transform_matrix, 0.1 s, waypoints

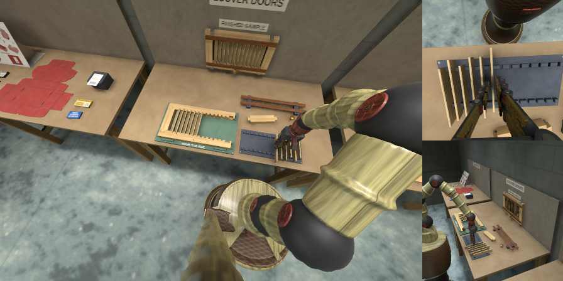R 420 -141 63, 0 0 -100, 0 100 0, 16. Base. Head 11 66. Camera 34 201 847, 40 8 -91, 19 -98 0
matrix: -1.000 0.003 -0.001 0.420 0.003 1.000 0.001 -0.141 0.001 0.001 -1.000 0.063; gripper: 0.016
base: 0.000 0.000 0.000
head: 0.187 1.150

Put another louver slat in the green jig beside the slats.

matrix: -1.000 0.003 0.000 0.420 0.003 1.000 0.001 -0.141 0.000 0.001 -1.000 0.051
head: 0.178 1.145
